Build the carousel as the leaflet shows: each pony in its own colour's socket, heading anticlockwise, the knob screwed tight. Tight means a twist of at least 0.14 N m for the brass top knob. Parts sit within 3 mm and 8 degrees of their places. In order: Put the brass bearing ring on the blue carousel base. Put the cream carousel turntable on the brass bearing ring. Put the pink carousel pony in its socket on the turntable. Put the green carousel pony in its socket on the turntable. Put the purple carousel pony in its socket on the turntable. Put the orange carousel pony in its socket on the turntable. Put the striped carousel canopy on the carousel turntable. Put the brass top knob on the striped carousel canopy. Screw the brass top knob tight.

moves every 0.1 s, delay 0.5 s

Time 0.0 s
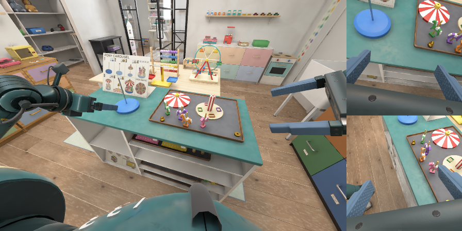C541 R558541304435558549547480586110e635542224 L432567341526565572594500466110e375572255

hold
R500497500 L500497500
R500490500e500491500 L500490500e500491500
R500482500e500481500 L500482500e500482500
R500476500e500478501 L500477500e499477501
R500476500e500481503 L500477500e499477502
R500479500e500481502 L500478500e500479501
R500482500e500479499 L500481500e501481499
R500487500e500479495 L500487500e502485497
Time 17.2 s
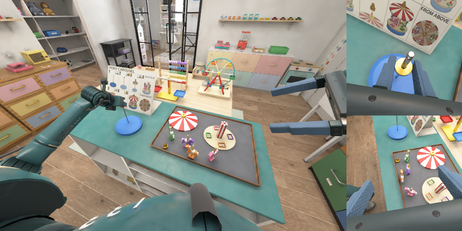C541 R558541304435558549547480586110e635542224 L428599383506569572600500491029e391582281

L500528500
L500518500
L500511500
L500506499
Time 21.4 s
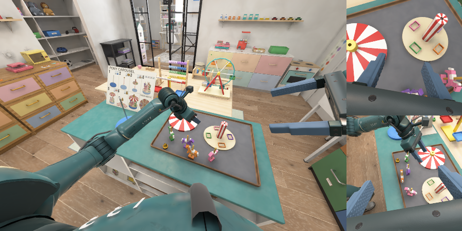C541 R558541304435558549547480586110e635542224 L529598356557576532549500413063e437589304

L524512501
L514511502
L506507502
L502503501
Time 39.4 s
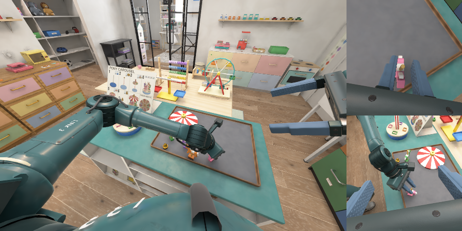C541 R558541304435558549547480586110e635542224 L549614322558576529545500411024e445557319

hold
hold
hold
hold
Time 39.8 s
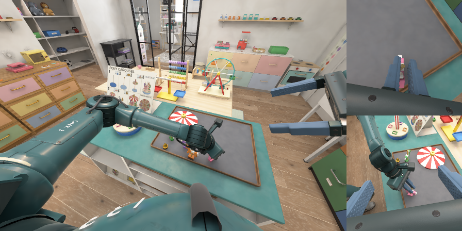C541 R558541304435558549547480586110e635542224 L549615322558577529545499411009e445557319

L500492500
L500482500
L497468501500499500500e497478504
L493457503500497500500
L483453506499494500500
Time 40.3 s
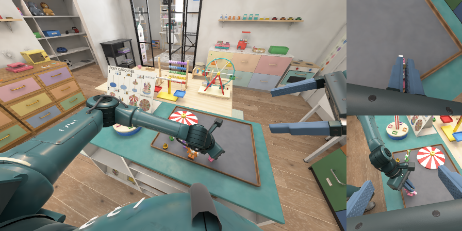C541 R558541304435558549547480586110e635542224 L549615322558577529545499411006e445557319

L473456510498490500500
L463463515497487500500e470477499
L457471517497484500500e465481496
Re500500501 L452478519497483500500e461486493
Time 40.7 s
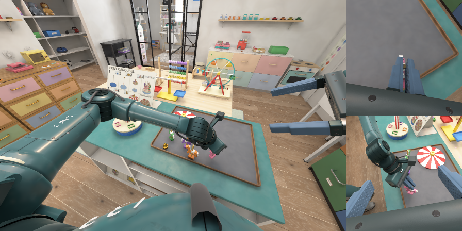C541 R558541304435558548547480586110e635542224 L549607322558576529546500411006e444552320

L449484520497482499500e459492490
Re500503503 L447490521497482499500e458496487
L446493521497482499500e460497484
L446497520497482499500e462500482
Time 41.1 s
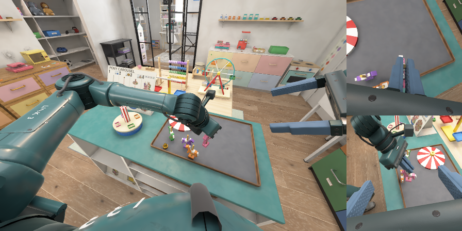C541 R558541304435558549547480586110e635542224 L538588326553577535557498418006e435541321

L447497521498482499500e462498480
L446500521498482499500
L446502521498483498500
L446503520497483498500
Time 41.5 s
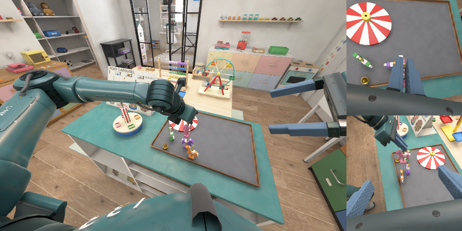C541 R558542304435558549547480586110e635542223 L516581335544578544577494436006e417538316

L446504520498482498500
L446505520498482498500e475502475
L446506520498482498500e477499475
L446505520498482498500
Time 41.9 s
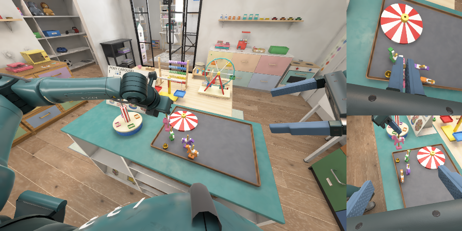C541 R558541304435558549547480586110e635542224 L490580345531579552592490462006e401537307

L446506519499483498500
L447507519499483497500
L447509519499482497500
L448510519499482498500
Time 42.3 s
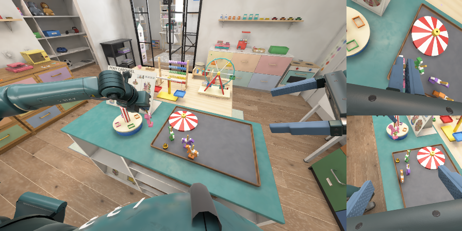C541 R558541304435558549547480586110e635542224 L467582353519581556598485488006e388539296

L448512519500483498500
L449514518500484497500
L450517517500486498500
L458520515500491499500
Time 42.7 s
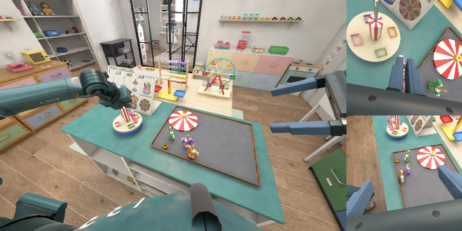C541 R558541304435558549547480586110e635542224 L443584362507581558597481514006e380540286

L467522512500494499500
L479519507
L490515504e499498500
L497509501e501499501
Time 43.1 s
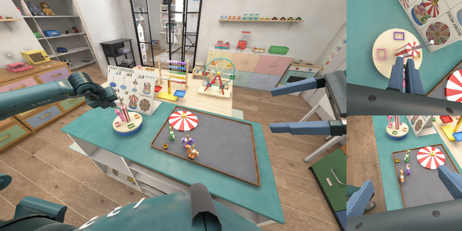C541 R558541304435558549547480586110e635542224 L421590370496582557590478538006e376541280

L500504501e500499501
L500503499e501501501
hold
L500501500500499500500
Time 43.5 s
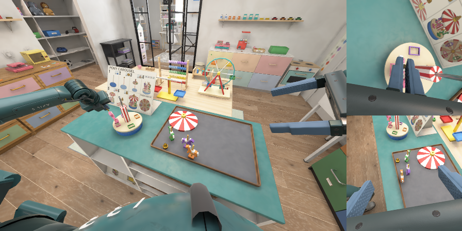C541 R558541304435558549547480586110e635542224 L409599374493582557587477544006e376543278

L500500500
hold
hold
hold
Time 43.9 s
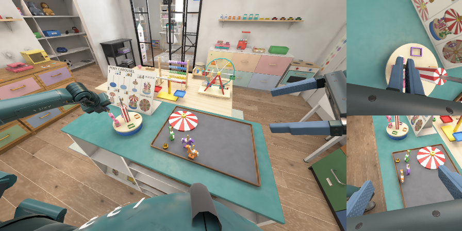C541 R558541304435558549547480586110e635543224 L408601374493582557587477544006e376543279

L501502499499499500500
L502504498499498500500
L501505498
L500504499
L497503501
L496502501500500501500
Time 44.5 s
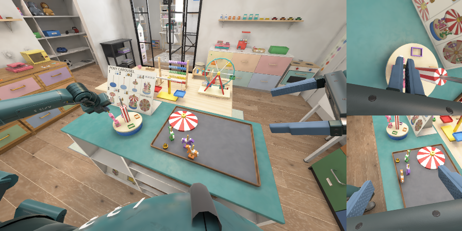C541 R558541304435558549547480586110e635542224 L408601374492582557586477545006e376543279

L498500500500500503500
L502499500500500505500
L504499500500500506500
L504500500500500506500
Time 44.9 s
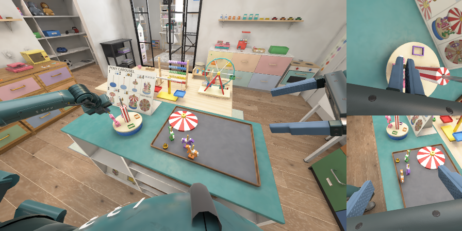C541 R558541304435558549547480586110e635542224 L409603373491582556585477547006e376543279

L504500500500500506500
L504501500500500506500
L504501500500500505500
L504501500500500505500
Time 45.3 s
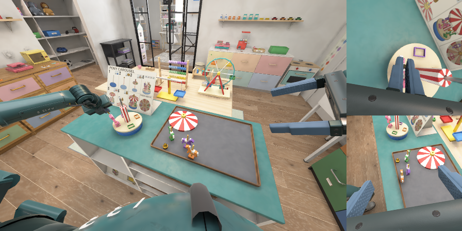C541 R558541304435558549547480586110e635542224 L408603374488582556586480547006e376543280

L505501499499500505500
L505501499499500505500
L505501500500500505500
L504501500500500505500
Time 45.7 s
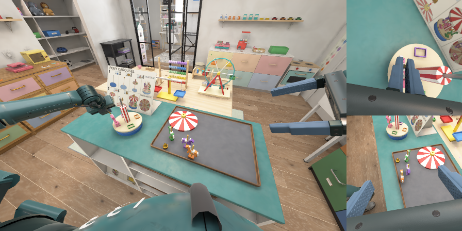C541 R558541304435558549547480586110e635542224 L410603374481580556588488546006e378544283

L505501500500500504500
L504501500501500503500
L503502500500500502500
L501503500
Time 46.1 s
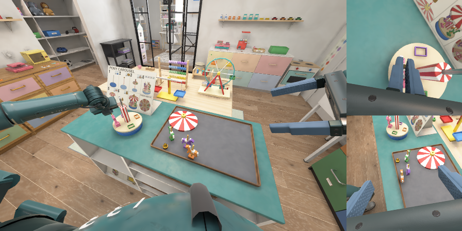C541 R558541304435558549547480586110e635542224 L412603374475579556588495546006e380544285

L500502500500500500500
L500501500
hold
hold
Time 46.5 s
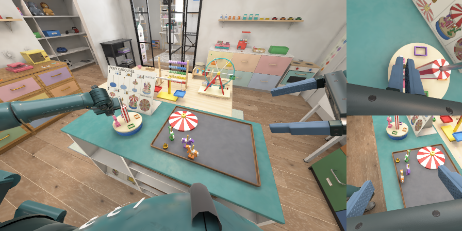C541 R558541304435558549547480586110e635542224 L414604374470577556589500546006e381545288

L500501500500500500514
hold
hold
hold
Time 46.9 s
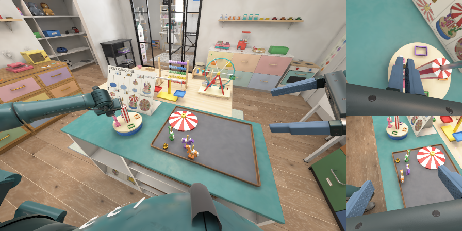C541 R558541304435558549547480586110e635542224 L414605374470577556589501546006e382545288

hold
hold
L503494496
L506487490
L513482485
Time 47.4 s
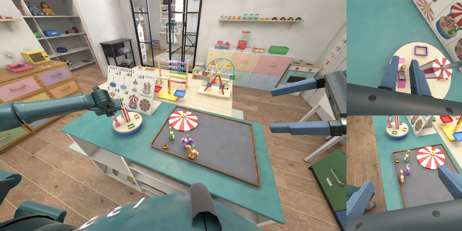C541 R558541304435558549547480586110e635542224 L414605374470577556589501546020e382545288

L522481482
L535486481499500499500e507493511
L546493482498501499500e514496519
L551498484e521500526
L552501485498501499530
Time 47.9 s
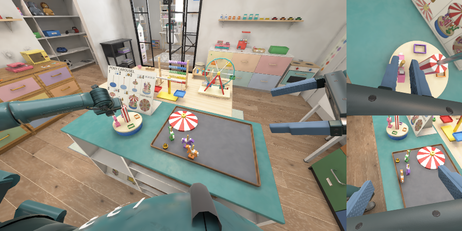C541 R558541304435558549547480586110e635542224 L416601371470577557589501546020e381545287

L553503485
L554504486498501499500
L554505487498502499500
L553506488e541503527
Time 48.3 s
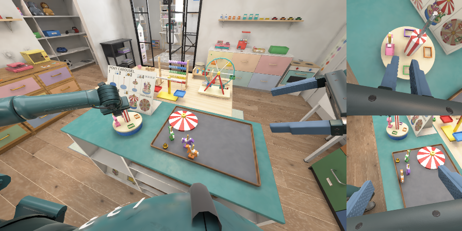C541 R558541304435558549547480586110e635543224 L432596363471578556589500546020e384543291

L553508488499501499500
L553508489498501499500
L553509489498501499500
L552511491498502499500
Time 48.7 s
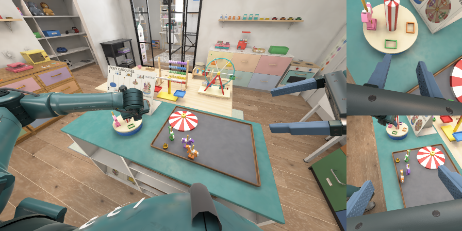C541 R558541304435558549547480586110e635543224 L455597357473579554590500544048e396545304

L546513494
L537515498
L522514502
L510513504
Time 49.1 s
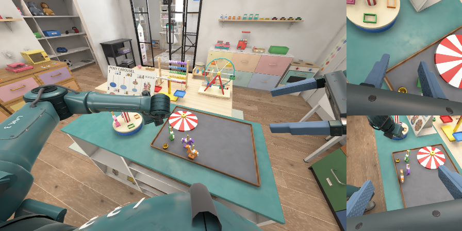C541 R558541304435558549547480586110e635543224 L478600352475581553590500543050e415547315

L503508504
hold
hold
L500500500
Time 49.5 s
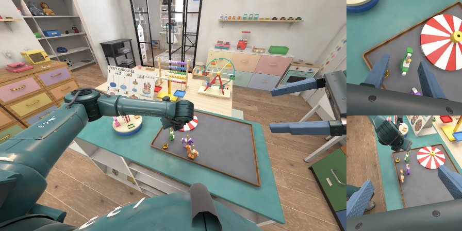C541 R558541304435558549547480586110e635543224 L496606350476582552591500542050e434552320

hold
hold
L499506504
L498511508500500500474
L497513509
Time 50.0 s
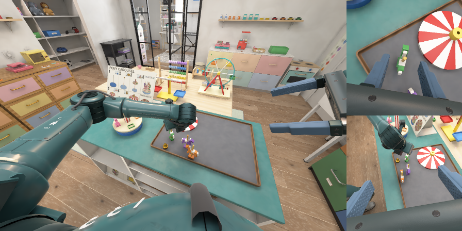C541 R558541304435558549547480586110e635542224 L498609351476582552591500541050e437554320

L497511508
L497507506
L498504503
hold
hold
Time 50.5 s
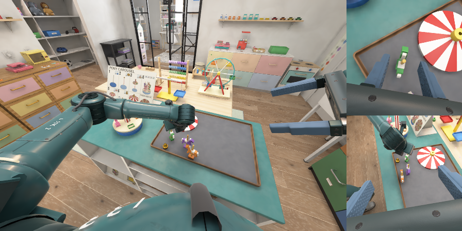C541 R558541304435558549547480586110e635542224 L497612353476582552591500541045e436555319

L501500500500500500476
hold
L500500500
hold
